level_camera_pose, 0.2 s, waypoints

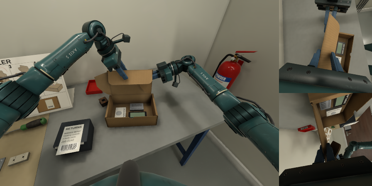R 27 324 486, -94 33 -7, 7 -2 -100, 8. L -67 290 470, 42 89 15, 5 14 -99, 33. Base. Head -4 41. Camera 1353, 0 65 76, 100 0 0
R507581371406533493507498400008 L483572368542589515505514401033 B500500500 E500500

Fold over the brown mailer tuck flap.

R507581372406534494506497400000 L483578368541591510505508400033
